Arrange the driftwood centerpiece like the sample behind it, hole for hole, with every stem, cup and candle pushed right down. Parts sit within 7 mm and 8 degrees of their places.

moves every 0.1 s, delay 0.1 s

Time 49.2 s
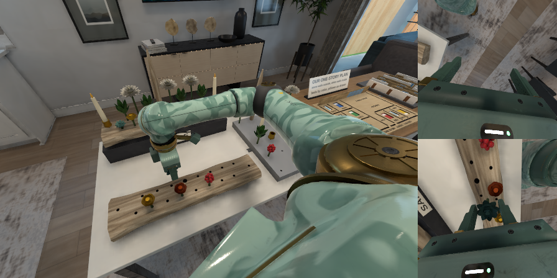C544 R467614325501600501540501409047e535558347 L376576208500600500428500431110e395539140 E457544

R453495470
R453497471
R454506471
R457516474
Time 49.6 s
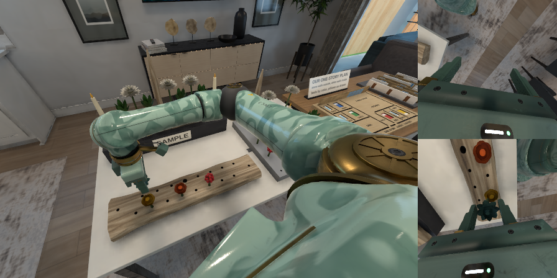C544 R448613313502600502540501409047e513558340 L376576208500600500428500431110e395539140 E457544

R468530480e471521478
R479539487
R491536494
R497525498
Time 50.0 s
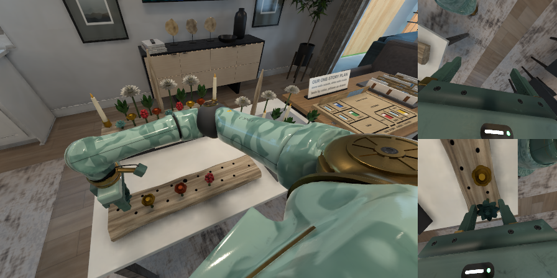C544 R438626307501600502541501409047e503567332 L376577208500600500428500431110e395539140 E457544

R500513500
hold
hold
hold
hold
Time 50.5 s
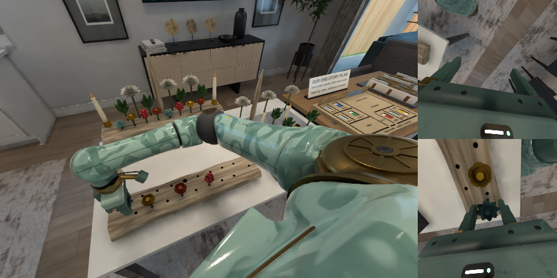C544 R437629307501600502541501409047e504569331 L376577208500600500428500431110e395539140 E457544

R504506502
R507511503
R506515502
R503515501
R501516500
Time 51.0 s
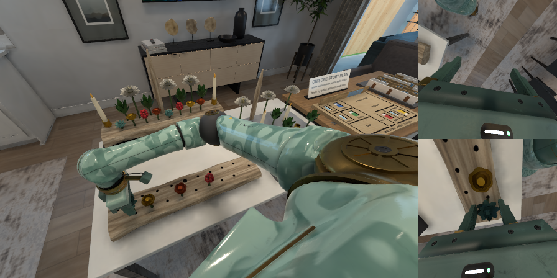C544 R439634307501600502541501409047e506572331 L376576208500600500428500431110e395539140 E457544

R500518500
R500519499
R500518499
R500515500
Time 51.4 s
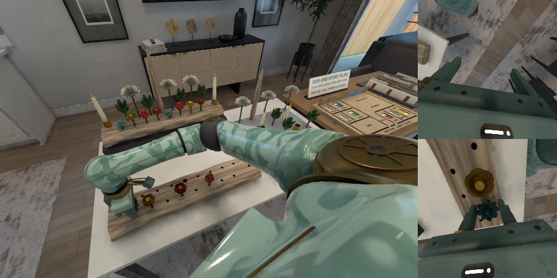C544 R439640307501600502541501409047e506576329 L376577208500600500428500431110e395539140 E457544

R500511500
R500507500
hold
hold
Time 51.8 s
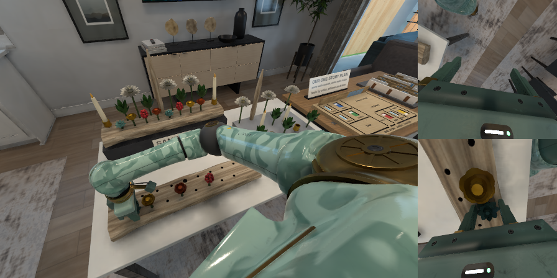C544 R439644307501600502541501409047e506577328 L376577208500600501428500431110e395539140 E457544

hold
hold
R501502500500500500513
hold
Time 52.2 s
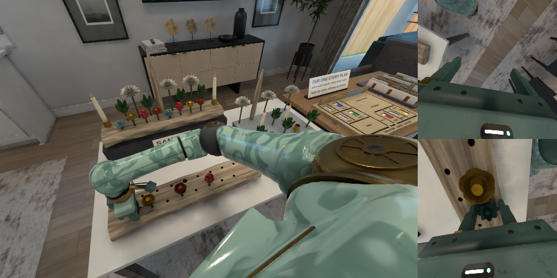C544 R439644307501600502541501409059e506577329 L376577208500600500428500431110e395539140 E457544

hold
hold
R500500500
R500494500
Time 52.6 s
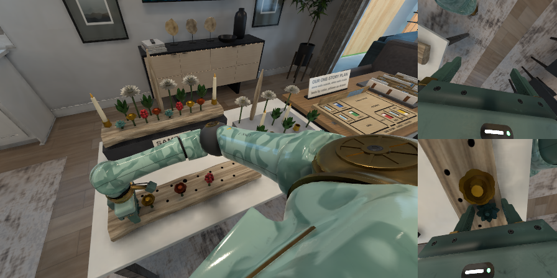C544 R440644307501600502541501409060e506577329 L376577208500600500428500431110e395539140 E457544

R500487500
R500478501
R501470501
R508462504
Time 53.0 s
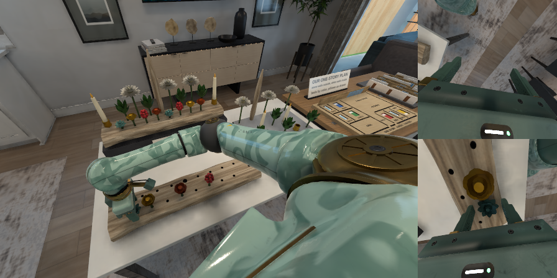C544 R439635308501600502541501409060e506572331 L376577208500600500428500431110e395539140 E457544

R517459508
R531468515
R543482522
R551494526
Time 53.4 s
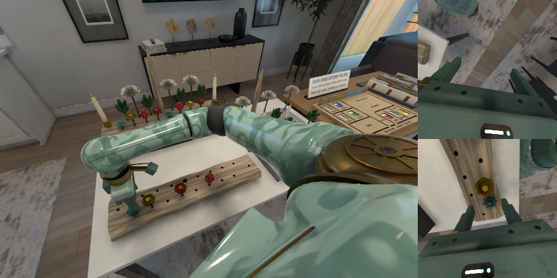C544 R448622312500600502541502409060e517564340 L376577208500600501428500431110e395539140 E457544

R553499526
R553501525e557497513
R553501526
R554502526
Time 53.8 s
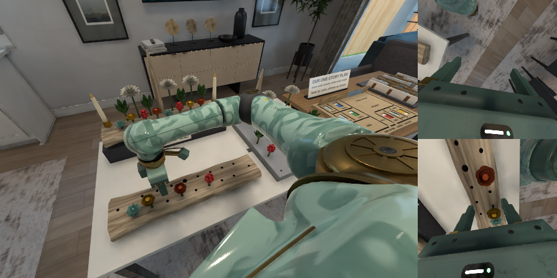C544 R470621322500600501541501409060e540563346 L376577208500600501428500431110e395539140 E457544

R553501526
R553501526
R553501527500499499500
R553501526
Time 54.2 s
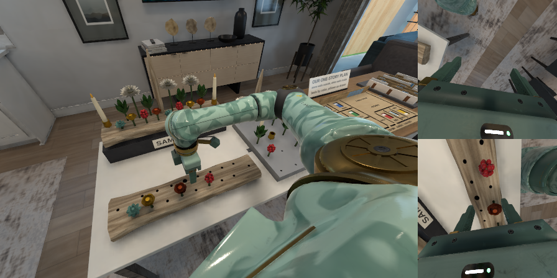C544 R491621333500600501541501409060e564559345 L376577208500600501428500431110e395539140 E457544

R552501526
R550501525
R547501523
R537500518
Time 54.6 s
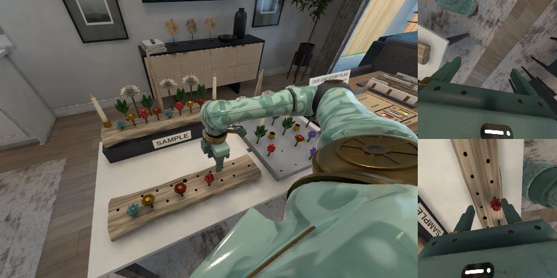C544 R513620343501600500541500409060e584551338 L376577208500600501428500431110e395539140 E457544

R525501512
R513501506
hold
hold
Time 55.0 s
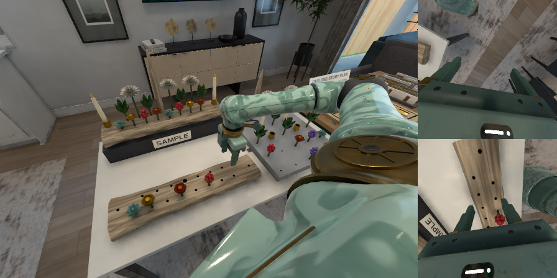C544 R522620347501600500541500409060e590548335 L376577208500600500428500431110e395539140 E457544

R500501500
hold
B499497500
B497491500
B494483499
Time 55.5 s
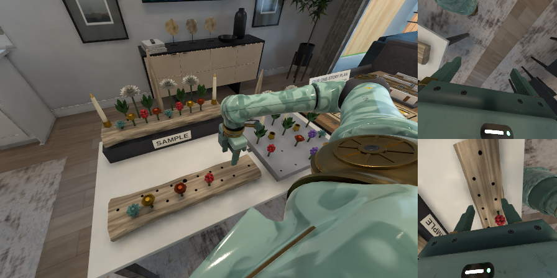C544 R522620347502600500541500409060e591548335 L376577208500600501428500431110e396539140 E457544

B491475499
B489468498
B488462498
B486458498
